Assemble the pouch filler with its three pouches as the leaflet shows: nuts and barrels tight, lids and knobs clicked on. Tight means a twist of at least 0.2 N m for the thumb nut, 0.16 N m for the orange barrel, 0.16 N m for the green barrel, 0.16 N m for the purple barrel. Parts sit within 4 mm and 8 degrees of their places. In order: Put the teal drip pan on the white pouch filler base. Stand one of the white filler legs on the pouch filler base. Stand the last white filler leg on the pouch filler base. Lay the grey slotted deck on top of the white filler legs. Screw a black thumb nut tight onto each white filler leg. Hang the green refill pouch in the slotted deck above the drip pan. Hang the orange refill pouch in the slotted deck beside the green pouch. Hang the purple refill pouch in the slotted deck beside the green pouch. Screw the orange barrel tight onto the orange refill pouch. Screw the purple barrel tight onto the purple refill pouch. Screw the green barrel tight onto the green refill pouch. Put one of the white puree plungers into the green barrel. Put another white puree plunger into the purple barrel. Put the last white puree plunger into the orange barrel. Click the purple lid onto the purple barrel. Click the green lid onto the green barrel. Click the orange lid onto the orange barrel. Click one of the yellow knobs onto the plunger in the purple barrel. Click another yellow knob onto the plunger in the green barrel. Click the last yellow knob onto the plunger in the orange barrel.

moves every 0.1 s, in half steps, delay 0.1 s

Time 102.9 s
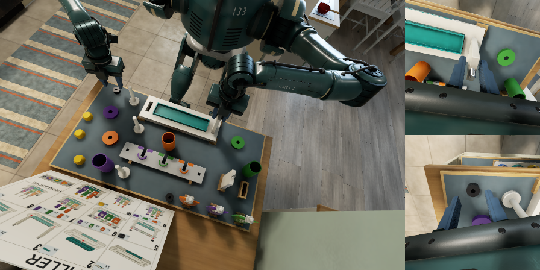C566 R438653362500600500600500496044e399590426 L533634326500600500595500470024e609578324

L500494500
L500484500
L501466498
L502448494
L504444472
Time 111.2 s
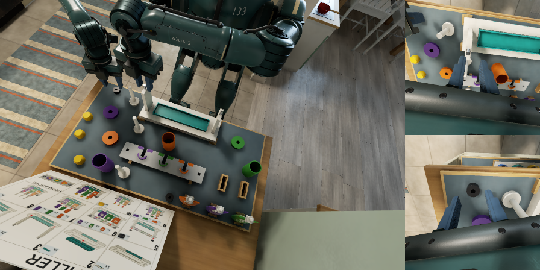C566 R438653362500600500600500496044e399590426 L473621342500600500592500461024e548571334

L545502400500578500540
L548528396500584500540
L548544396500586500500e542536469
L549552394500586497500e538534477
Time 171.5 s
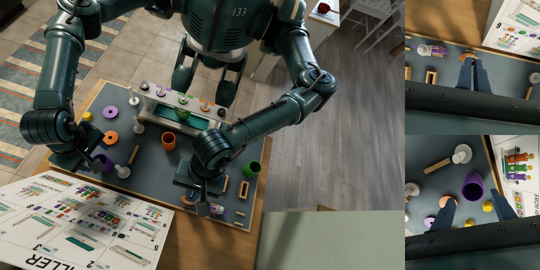C566 R442640288500600501455501411062e437584362 L510631262490594467404500529006e580581320

L517434563e543456510
L519434583e550456514
L522434596e551456516
L523434601e545456520
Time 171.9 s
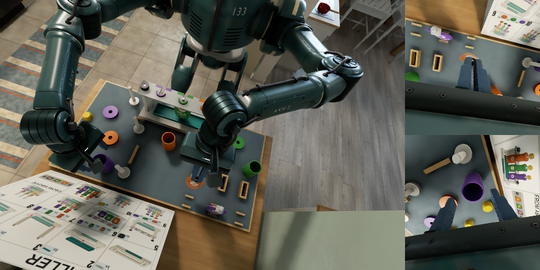C566 R442640288500600501455501411062e437584362 L513616275490594466404500529006e588571323

L524434602e540458523
L523434601e534458524
L521436603e528458526
L520440604e522460527
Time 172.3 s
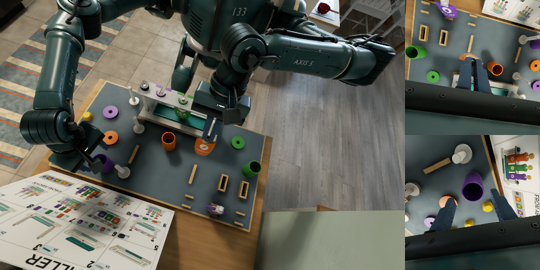C566 R442640288500600501455501411062e437584362 L518602297490594466404500529006e598562328

L521446607e518462526
L521460610e516464525
L517478612e512470524
L513510604e505480516
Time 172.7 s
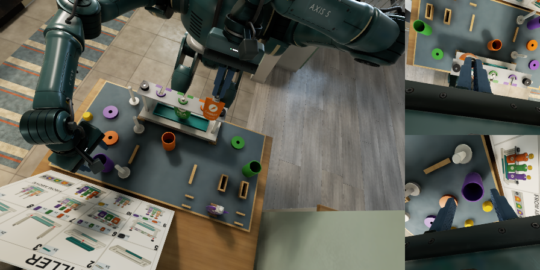C566 R442640288500600501455501411062e437584362 L523590321490594466404500529006e602553334

L509540593e498488509
L506572571e492502497
L502596547e487516485
L497608523e483526477
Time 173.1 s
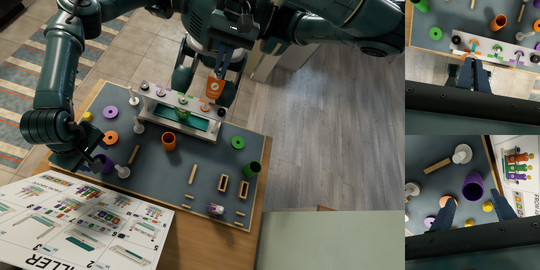C566 R442640288500600501455501411062e437584362 L525595339490594466404500529006e602551336

L495606506502502501500e481532472
L495586494e484532475
L493562487
L492534484
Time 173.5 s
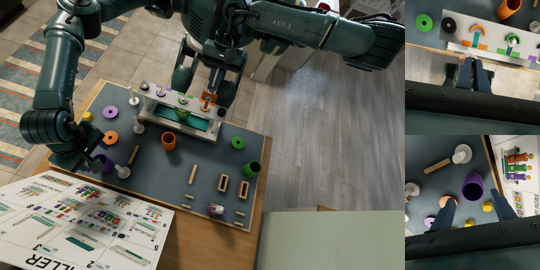C566 R442640288500600501455501411062e437584362 L525620343490594467404500530006e598557331

L494512485
L499502492
hold
hold
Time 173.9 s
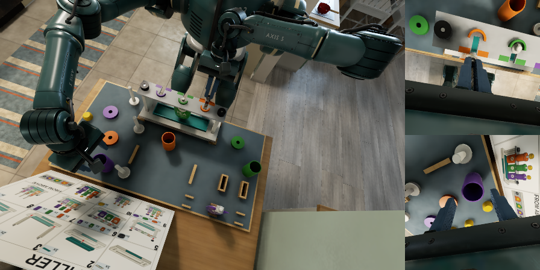C566 R442640288499600501455501411062e437584362 L523625340490594467404500530006e597560329

hold
L500500497
L498500493
L497500490
L497500490
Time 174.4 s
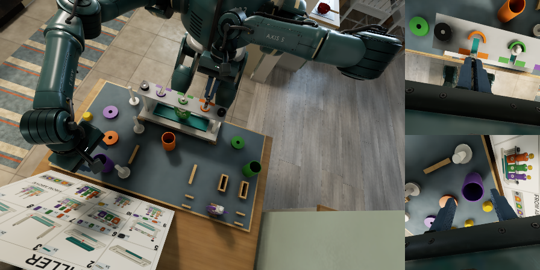C566 R442640288500600501455501411062e437584362 L523625340490594467405500530006e597560329

L497500490
L496500489
L497500488
L499500489
